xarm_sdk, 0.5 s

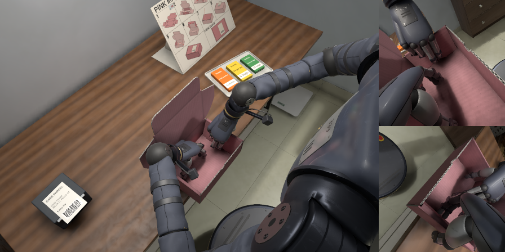R 376 -112 819, 21 -30 -93, -1 95 -31, 35, tips 15 24 125, 24 75 125, 6 73 126, -10 41 66, -21 39 60. L 396 31 797, -10 -2 -99, -2 100 -2, 83, tips 14 4 124, 24 -95 125, 6 -95 124, -10 -40 65, -22 -39 59. Base. Camera 136 355 1648, 36 -43 -83, -78 -63 -2
right.set_servo_cartesian([376.1, -111.9, 818.6, -161.8, 11.6, -175.7])
right.set_gripper_position(308)
right.move_thumb(15.2, 24.1, 124.5)
right.move_index(24.0, 75.0, 125.4)
right.move_middle(6.5, 72.8, 126.0)
right.move_ring(-9.8, 40.5, 65.8)
right.move_little(-21.4, 39.3, 59.5)
left.set_servo_cartesian([396.2, 31.3, 796.5, -179.1, -5.7, -179.2])
left.set_gripper_position(737)
left.move_thumb(14.4, 3.5, 124.1)
left.move_index(23.8, -94.9, 125.5)
left.move_middle(6.4, -94.6, 123.9)
left.move_ring(-10.1, -40.4, 64.9)
left.move_little(-21.7, -39.3, 58.6)
base.move(0.0, 0.0, 0.0)

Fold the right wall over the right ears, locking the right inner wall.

right.set_servo_cartesian([378.0, -113.4, 818.3, -161.7, 11.5, -175.7])
right.set_gripper_position(243)
right.move_thumb(15.3, 31.7, 124.5)
right.move_index(23.3, 74.6, 125.3)
right.move_middle(6.5, 73.0, 124.9)
right.move_ring(-9.8, 40.6, 65.5)
right.move_little(-20.7, 38.9, 59.7)
left.set_servo_cartesian([394.1, 35.2, 783.8, -179.9, -7.0, -179.1])
left.set_gripper_position(717)
left.move_thumb(15.4, 1.0, 124.6)
left.move_index(23.8, -95.1, 125.5)
left.move_middle(5.9, -94.3, 125.0)
left.move_little(-21.5, -39.3, 58.7)
